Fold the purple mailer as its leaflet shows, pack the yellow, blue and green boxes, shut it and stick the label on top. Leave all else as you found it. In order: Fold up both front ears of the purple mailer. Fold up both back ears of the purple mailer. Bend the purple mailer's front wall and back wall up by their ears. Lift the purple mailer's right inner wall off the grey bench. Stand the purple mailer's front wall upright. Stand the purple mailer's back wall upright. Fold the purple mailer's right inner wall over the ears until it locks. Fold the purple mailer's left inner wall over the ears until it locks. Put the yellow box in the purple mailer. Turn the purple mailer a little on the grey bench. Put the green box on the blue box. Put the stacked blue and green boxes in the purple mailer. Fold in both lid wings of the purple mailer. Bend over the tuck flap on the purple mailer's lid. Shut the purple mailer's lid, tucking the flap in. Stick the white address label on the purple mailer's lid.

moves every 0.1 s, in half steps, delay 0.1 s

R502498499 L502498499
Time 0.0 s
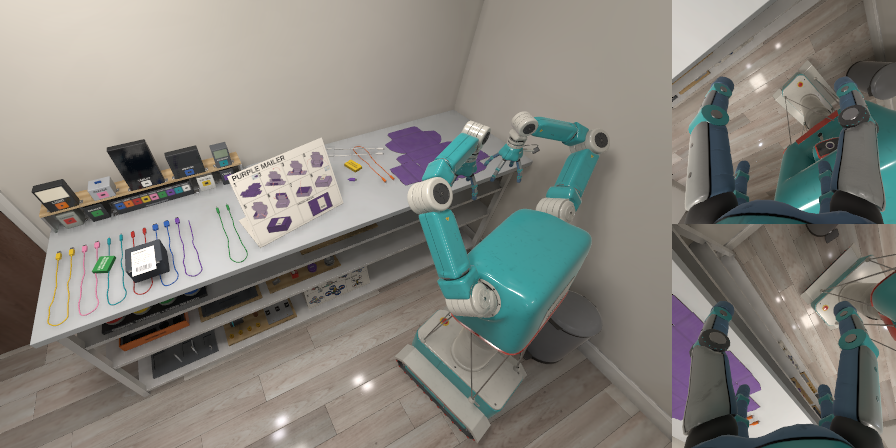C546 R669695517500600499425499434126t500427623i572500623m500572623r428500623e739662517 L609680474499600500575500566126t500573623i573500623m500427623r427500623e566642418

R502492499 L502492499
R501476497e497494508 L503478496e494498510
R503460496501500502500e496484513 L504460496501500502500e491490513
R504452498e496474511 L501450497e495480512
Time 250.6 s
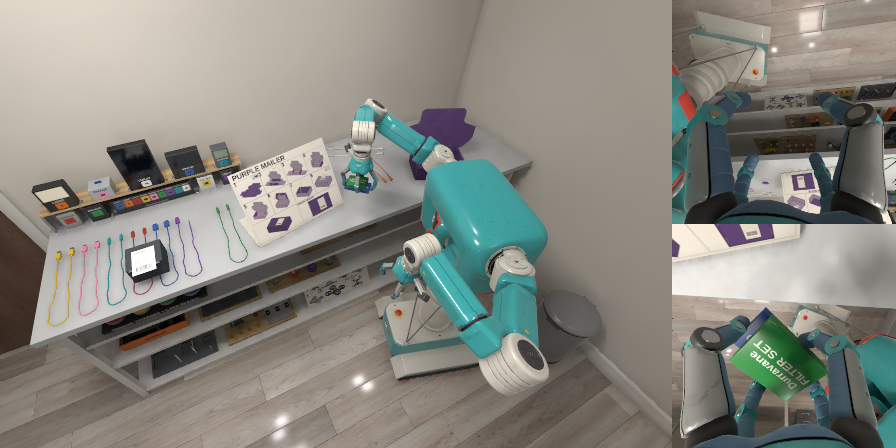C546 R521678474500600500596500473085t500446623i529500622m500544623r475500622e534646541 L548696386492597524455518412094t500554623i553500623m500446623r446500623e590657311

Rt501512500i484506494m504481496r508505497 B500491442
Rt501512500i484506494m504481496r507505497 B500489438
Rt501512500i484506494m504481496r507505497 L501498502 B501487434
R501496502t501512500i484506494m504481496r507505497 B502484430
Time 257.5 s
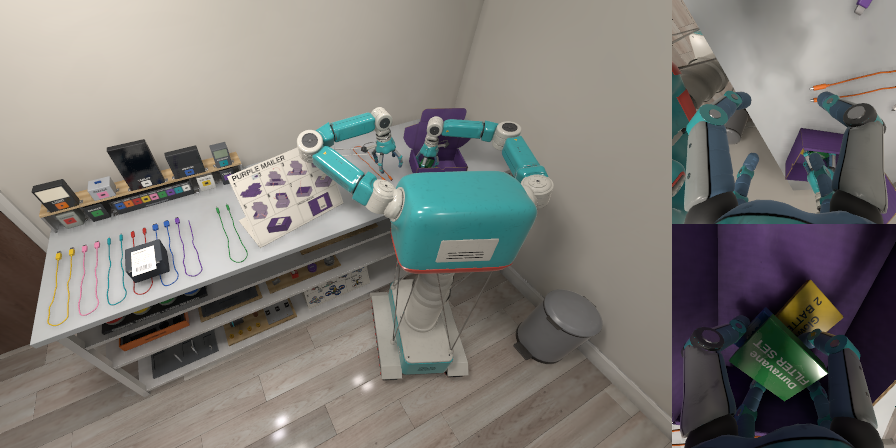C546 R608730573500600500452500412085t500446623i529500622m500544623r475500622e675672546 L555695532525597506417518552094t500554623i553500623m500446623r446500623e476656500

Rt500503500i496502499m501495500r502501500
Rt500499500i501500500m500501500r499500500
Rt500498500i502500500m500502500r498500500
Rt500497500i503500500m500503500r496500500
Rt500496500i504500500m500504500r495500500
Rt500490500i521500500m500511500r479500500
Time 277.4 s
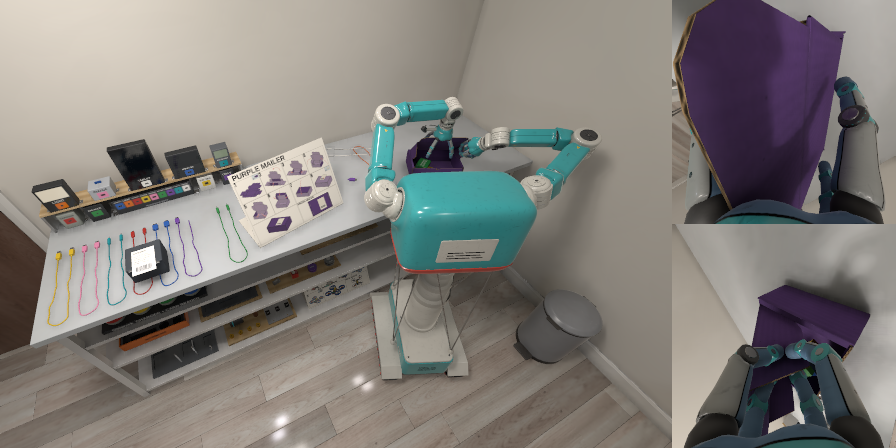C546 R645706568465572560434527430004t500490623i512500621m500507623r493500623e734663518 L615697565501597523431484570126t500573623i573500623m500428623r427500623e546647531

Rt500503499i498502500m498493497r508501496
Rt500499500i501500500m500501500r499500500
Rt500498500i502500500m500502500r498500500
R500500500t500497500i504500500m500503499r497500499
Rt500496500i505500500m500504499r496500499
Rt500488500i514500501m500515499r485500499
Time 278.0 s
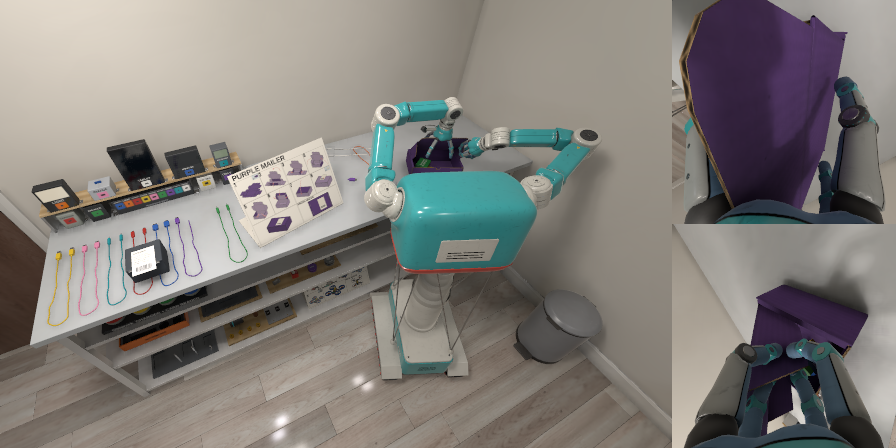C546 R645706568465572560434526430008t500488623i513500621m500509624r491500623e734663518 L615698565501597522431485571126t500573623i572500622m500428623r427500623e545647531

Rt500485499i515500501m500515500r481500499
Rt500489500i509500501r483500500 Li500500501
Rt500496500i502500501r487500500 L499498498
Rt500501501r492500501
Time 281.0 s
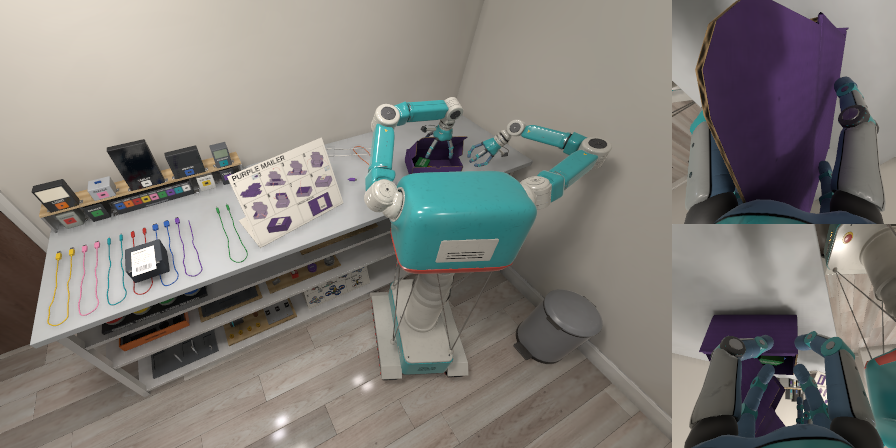C546 R659714565439579503444459428036t500475623i525500623m500525623r475500623e741668510 L615698565501597522431484571126t500573623i573500623m500428623r427500623e546647531

R463510519500496500500
R463514519503496501500
R474518511
R490520503
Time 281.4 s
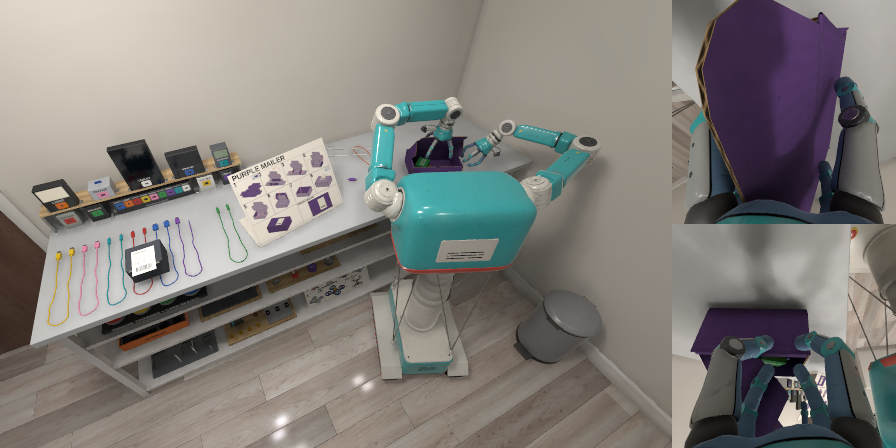C546 R651717568438579501446459426036t500475623i525500623m500525623r475500623e736670517 L615698565501597522431484570126t500573623i573500623m500428623r427500623e546647531

R499518498500500500500
R498516496r499500501 L503498501498498501500
R498516496 L505496506498494501500
R501516497 L507496510500492500500
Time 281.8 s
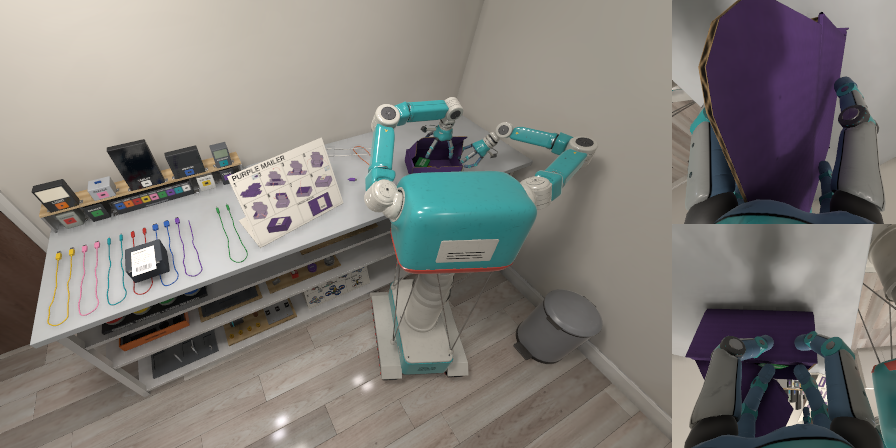C546 R650720569438578502447459426037t500475623i525500623m500526623r476500622e736672518 L615698565500598522430485570126t500573623i573500623m500428623r427500623e546647531

Rm500498501 L507496510500492500500
L506496508498492501500
L505498506
Rr498500502 L502498504500498500500
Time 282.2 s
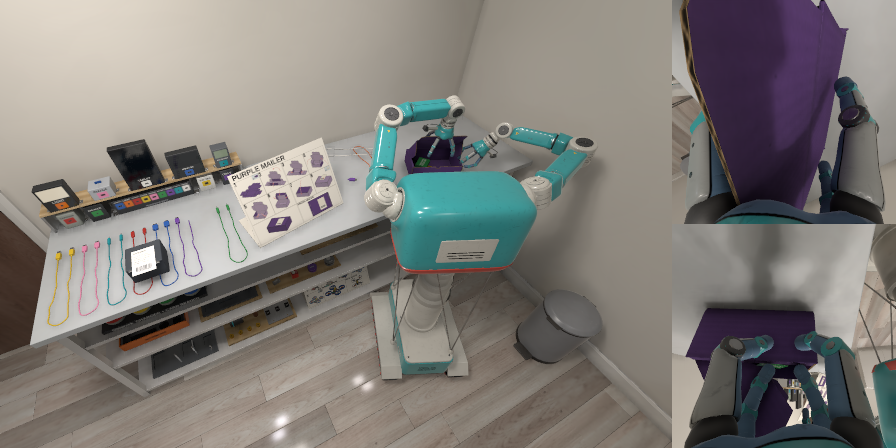C546 R650720569437578502447459426037t500475623i525500623m500526623r476500622e736672518 L616697567499598521426485566126t500573623i573500623m500428623r427500623e549647530

hold
Rm500497501
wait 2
Rm500497500 L500496504510500502500e497488495
L501494506521500501500
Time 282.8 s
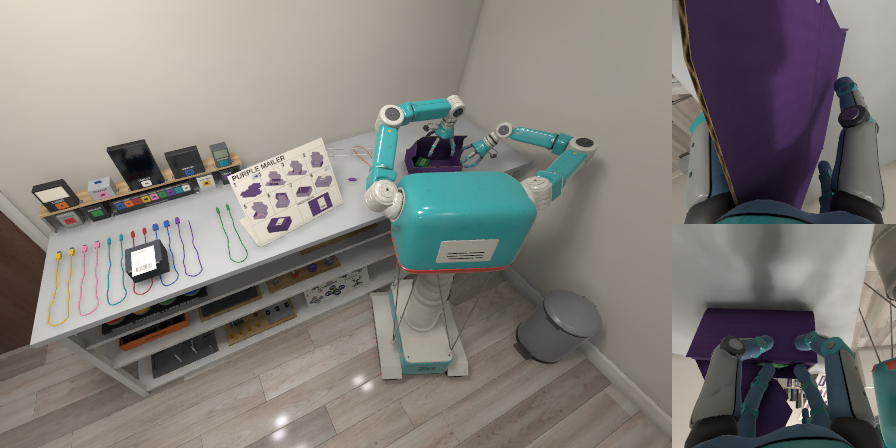C546 R650719569437578502447459426037t500475623i525500623m500526624r476500623e736672518 L617697567499598521426485565126t500573623i573500623m500428623r427500623e549647530

Rr497500501 L501492506530500501500
L500490509533500503500
Rm500496500 L500488509535500503500
L498490510535500503500e499472485
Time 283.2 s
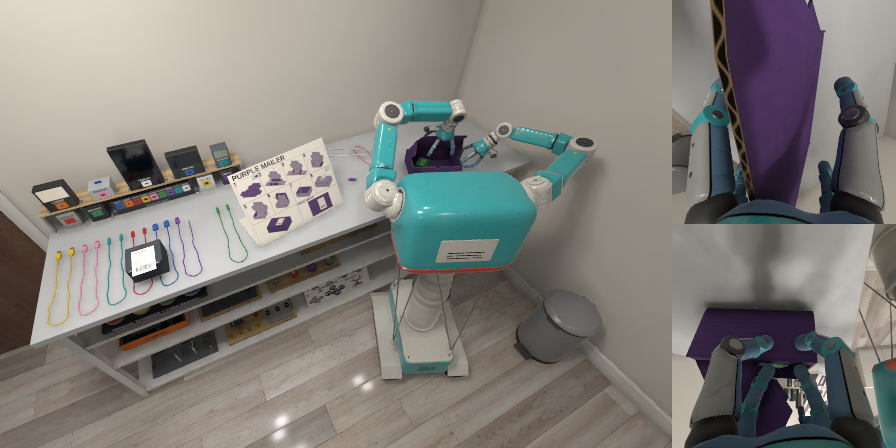C546 R650719569437578502447459426037t500475623i525500623m500526623r476500623e736672518 L617695569498591541426471561126t500573623i573500623m500428623r427500623e548643528

L498490510532500502500
L502492508525500501500
L501494506516500501500
Rr497500502
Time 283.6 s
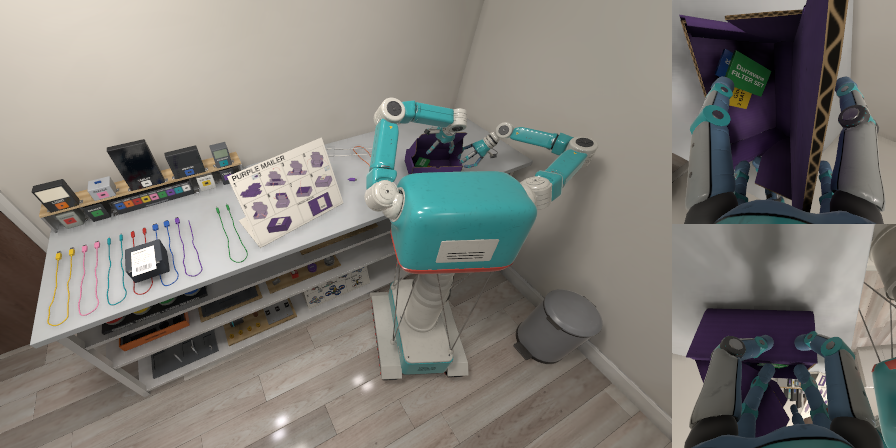C546 R650720569437578502447459426037t500475623i525500623m500526623r476500623e736672518 L616693572497579561426457552126t500573623i573500623m500428623r427500623e548638526

Rm500495499
hold
Rr496500501
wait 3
Rm500494499 L500500500
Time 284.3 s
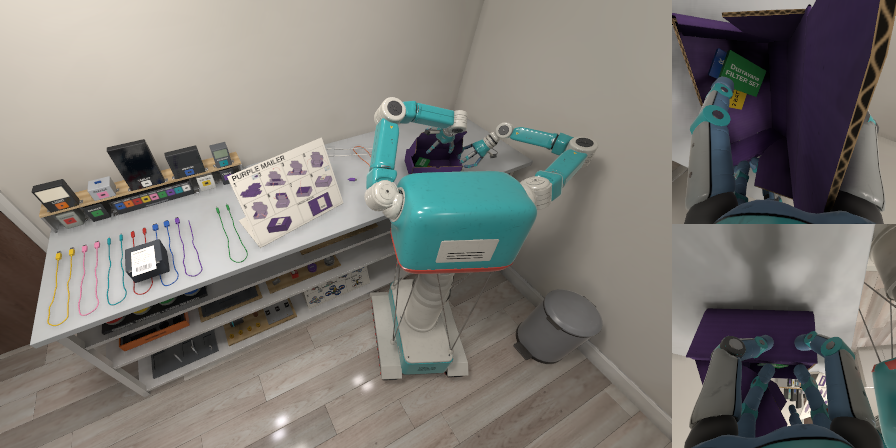C546 R650720569437578502447459426037t500475623i525500623m500526623r476500623e736672518 L616693572497578563427455551126t500573623i573500623m500428623r427500623e548638526

Rr496500502
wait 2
Rt500502500m500496500r499500501
Rm500493500
Rm500491499r498500501
Rm500489499
Rm500487498r497500501
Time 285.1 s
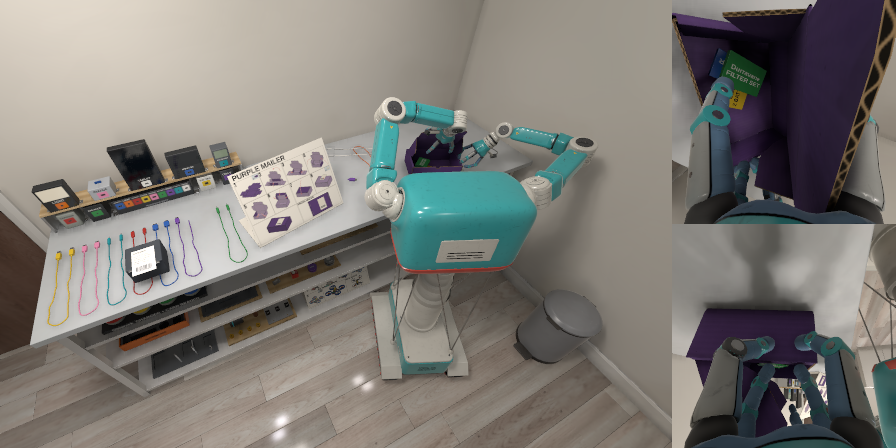C546 R650719569437578502447459426035t500477623i525500623m500526624r476500623e736672518 L616693572497578563427455551126t500573623i573500623m500428623r427500623e548638526

Rm500485497r496500501
hold
Rm500498498r500500499
Rm500497498r502500499
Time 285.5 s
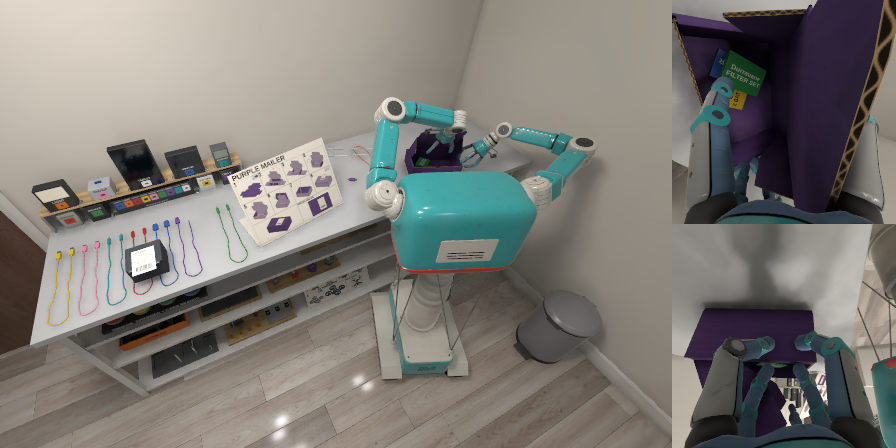C546 R650719569437577501447458426033t500477623i525500623m500524624r474500624e736672518 L616693572497578563427455551126t500573623i573500623m500428623r427500623e548638526

Rm500497497 Lr500500501
Rm500495497r502500499
Rm500492498
Rm500490500r502500500 Li498500499m500505500r500500499
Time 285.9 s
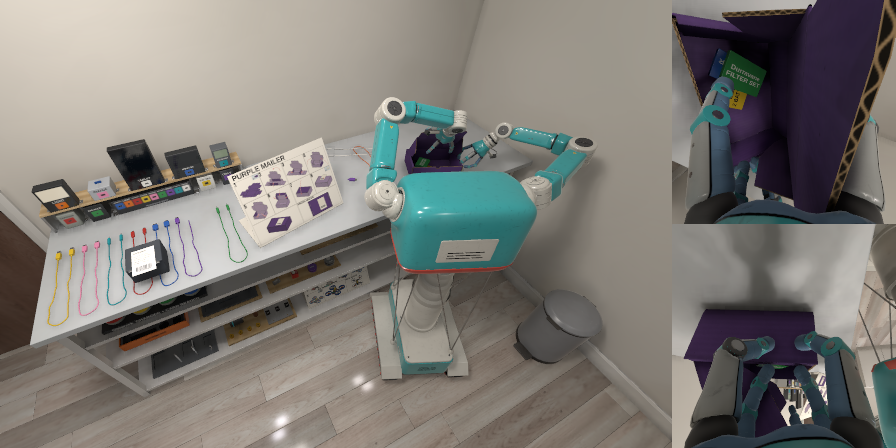C546 R650720569437578501447458426035t500477623i525500623m500526621r475500623e736672518 L616693572497578563427455551126t500573623i573500623m500428623r427500624e548638526

Li492500502m500513503
Li478500505m500522505r499500499
Li478500505m500522504r499500500
Li477500503m500522502
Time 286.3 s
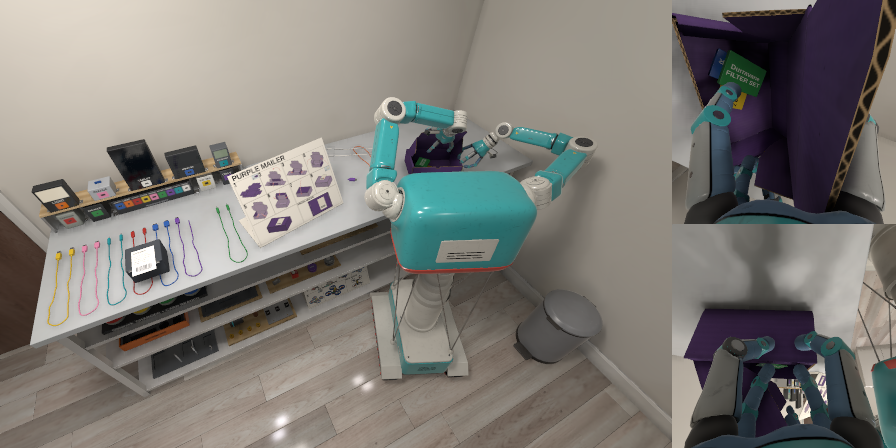C546 R650720569437578501447458426034t500477623i525500623m500525623r476500623e736672518 L616693572497578563427455551118t500573623i561500626m500442626r427500623e548638526

Li477500501m500521500r501500501
Li478500499m500519500r502500501
Li480500498m500517499r503500500
Li481500498m500516499
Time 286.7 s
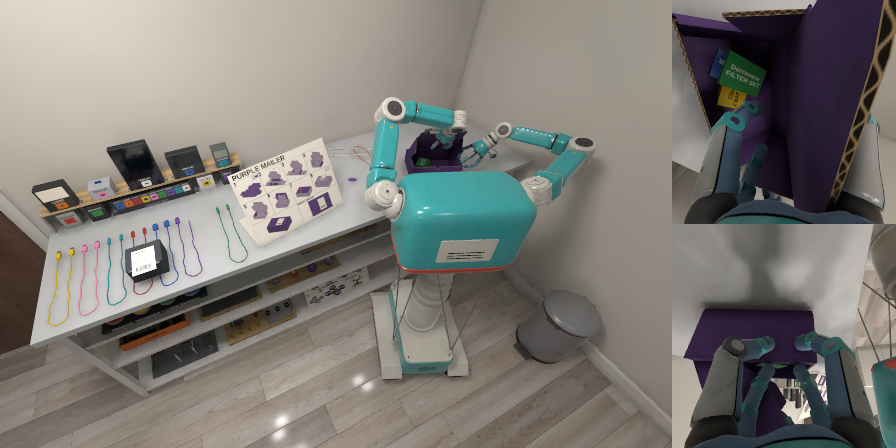C546 R650720569437578501447458426034t500477623i525500623m500525623r476500623e736672518 L616693572497578563427455551094t500573623i535500628m500465627r427500624e548638526

Li483500497m500516498r500500499
Li484500497m500515497r498500498
Li488500497m500514497r496500498
Lr495500498
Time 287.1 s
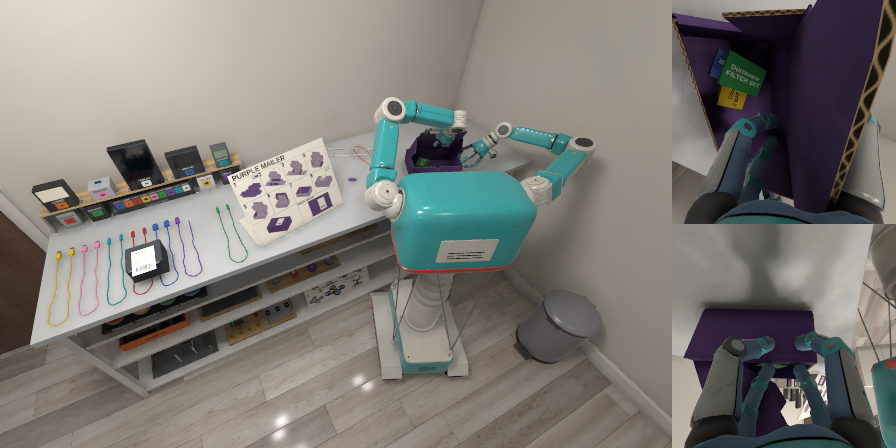C546 R650720569437578501447458426034t500477623i525500623m500525623r476500623e736672518 L616693572497578563427455551077t500573623i516500625m500483625r429500623e548638526

Lr497500500
Li498500499r502500502e494524514
Lr506500504e488550529
L501500502r508500505e489562532
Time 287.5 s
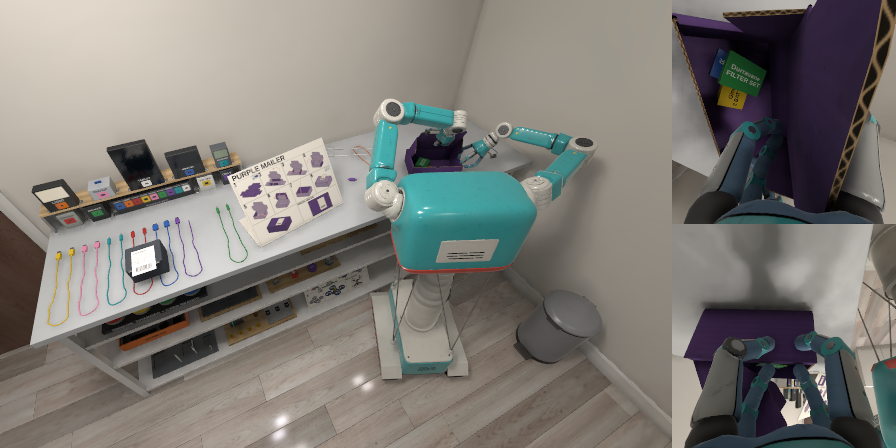C546 R650720569437578501447458426034t500477623i525500623m500525623r476500623e736672518 L616693572497578563427456551070t500573623i511500623m500490623r426500622e548640527

Lr507500504e495566530
Lr505500502e497568526
Lr494500497e500570522
Le507570519
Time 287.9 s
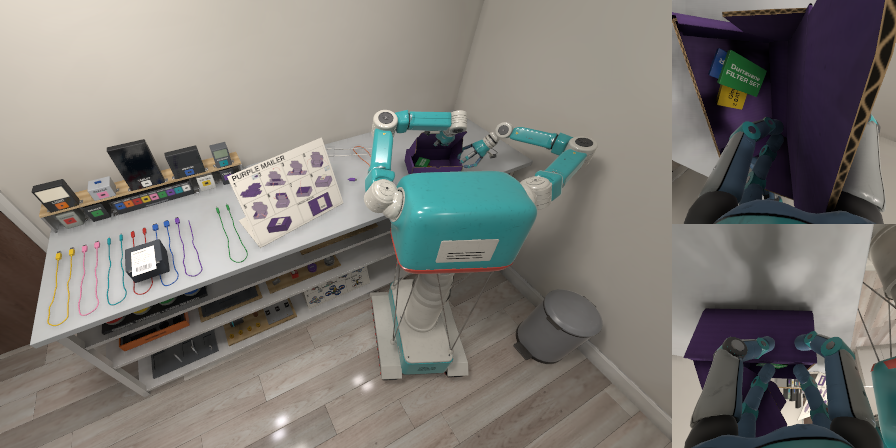C546 R650720569437578501447458426034t500477623i525500623m500525623r476500623e736672518 L616693572497578563427456551070t500573623i510500623m500490623r433500627e546654533

L500498500504500500500r492500495e505558513
L501500502512500501500r492500495e500522504
L499500503521500501500r492500495
L500500504530500503500r494500495
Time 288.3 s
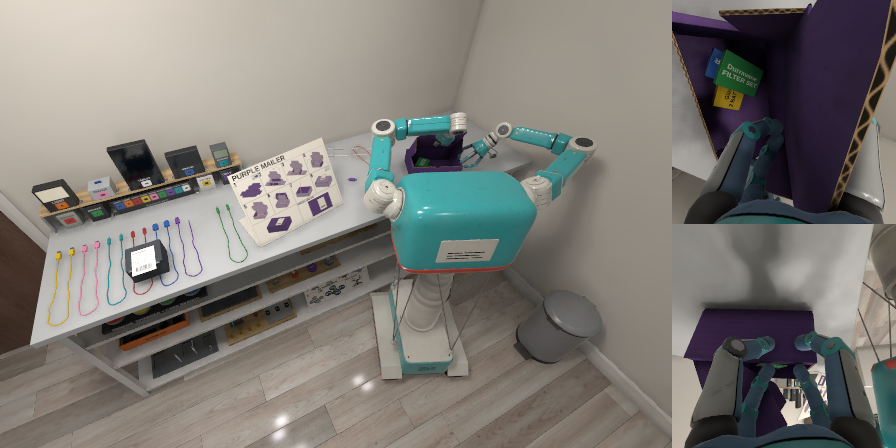C546 R650720569437578501447458426034t500477623i525500623m500525623r476500623e736672518 L616693573497574567426453548070t500573623i510500623m500490623r424500622e547665536

L500502504535500503500r499500498
L500502504535500503500r503500500
L498502505537500502500
L500506504541500502500
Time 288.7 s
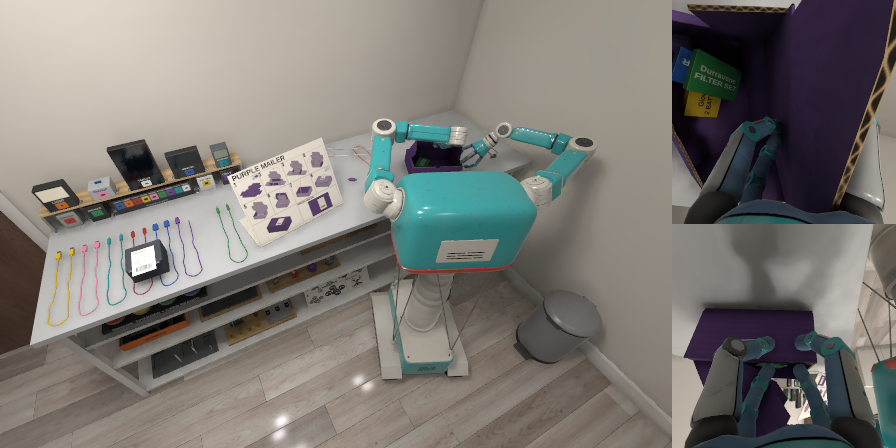C546 R650720569437578501447458426034t500477623i525500623m500525623r476500623e736672518 L616693574496554584427441534070t500573623i510500623m500490624r422500619e546664536

L500508504544500502500m500501499
L500506504547500503500i499500500
L499506503547498505500m500503498
L500506504547498503500m500505497
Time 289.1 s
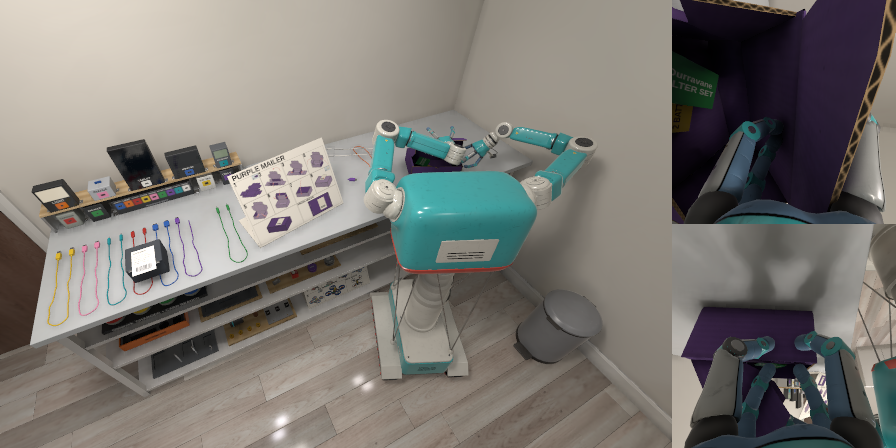C546 R650720569437578501447458426034t500477623i525500623m500525623r477500623e736672518 L616694574495524597428432514071t500573623i510500623m500488624r423500619e548666536

L498506505545500504500i498500500m500506497
L498504505545500504500
L498504505544498502500
L498504505538498503500t500505498i501500500m500498502
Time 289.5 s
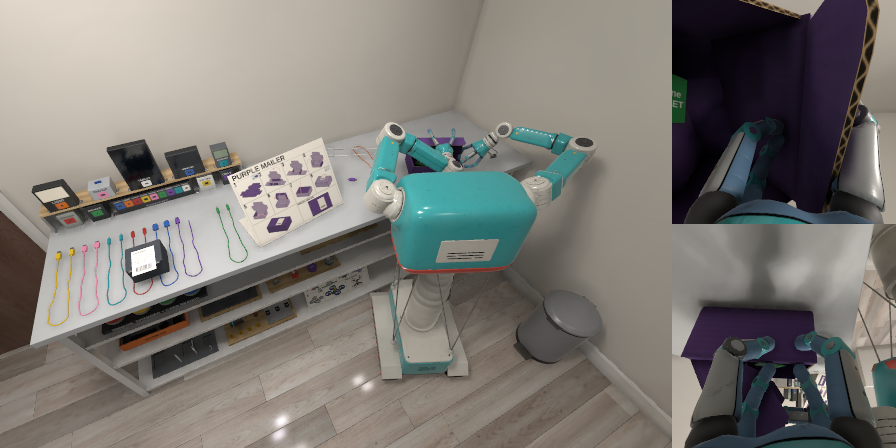C546 R650720569437578501447458426034t500477623i525500623m500525623r477500623e736672518 L616695574495492600429430491068t500573623i510500624m500492622r423500619e554668536

L501504506532500502500i501500499e510538502
L501502506528500502500t500504499e482584509
L498502505521498503500t500501500i500500499m500496502e477584507
L496502506517498503500t500497502m500494503e487552502
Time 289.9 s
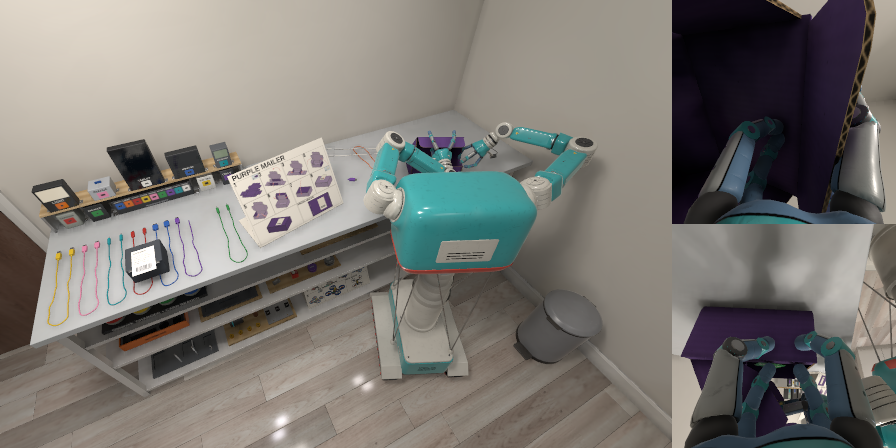C546 R650720569437578501447458426034t500477623i525500623m500524623r477500623e736672518 L616695574495471596430433476073t500578621i510500623m500492623r423500619e555678536

Lm500493503
hold
hold
L499502507497500499500t500500499i500500501m500500499
L500506509493500499500t500502498m500501500r501500500
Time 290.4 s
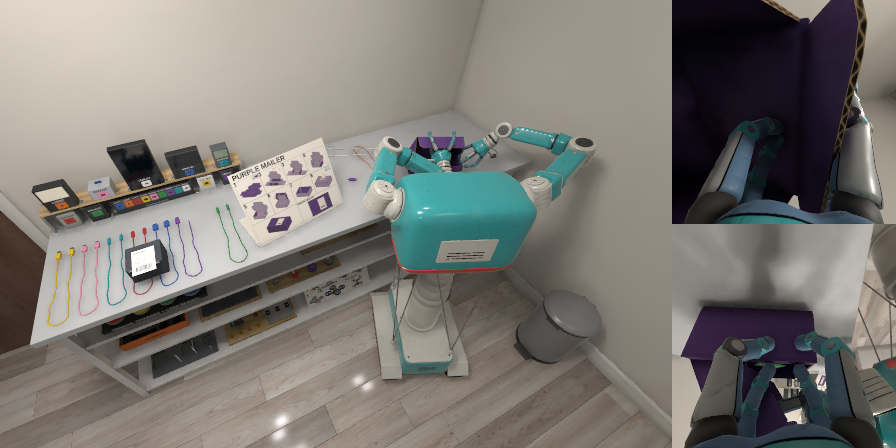C546 R650720569437578501447458426034t500477623i525500623m500524623r477500623e736672518 L616695574495466594431434472073t500576623i510500622m500489623r423500619e553684536

L500510509491500500500t500505495m500502499r501500499
L498510510491502500500t500507495m500501500
L498510510491502500500t500508496
L498508510491500500500t500501501
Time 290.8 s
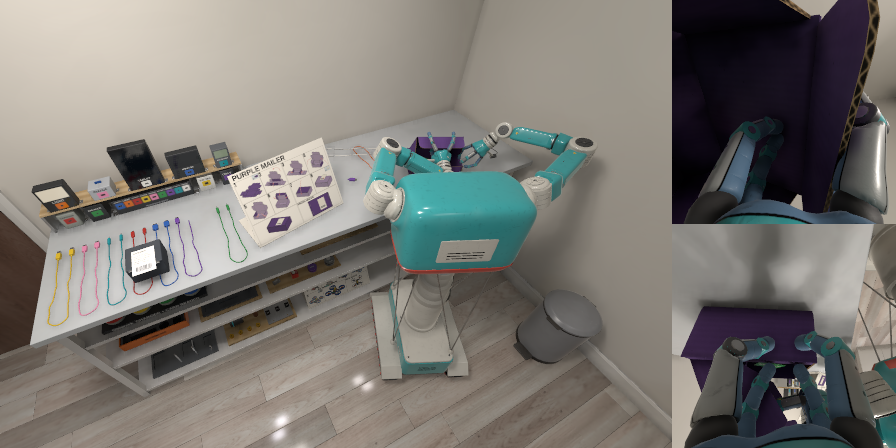C546 R650720569437578501447458426034t500477623i525500623m500524623r477500623e736672518 L616697575497471596430433477076t500579619i511500623m500490623r424500619e552685537

hold
L499502507
L499502507498500501500t500487507
Lt500484507
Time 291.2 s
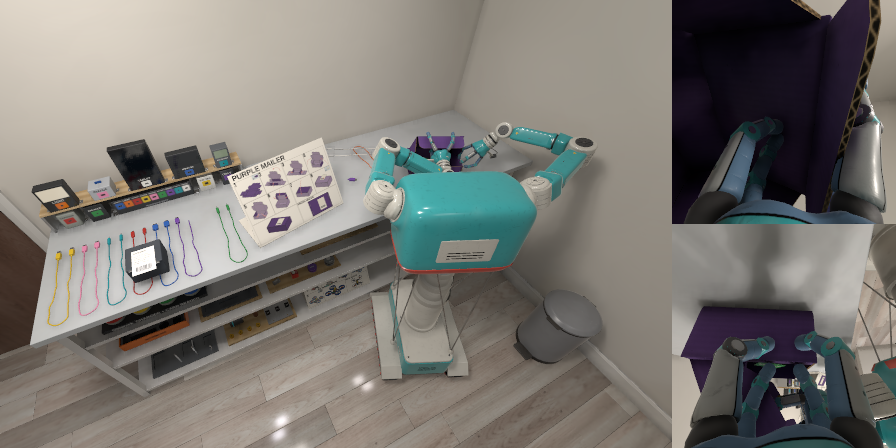C546 R650720569437578501447458426034t500477623i525500623m500524623r477500623e736672518 L616698576497475597429432480078t500582619i511500623m500490623r424500618e551686537

Lt500484507r501500499
Lt500492503
Lt500504498
L502500504t500516492e511476499
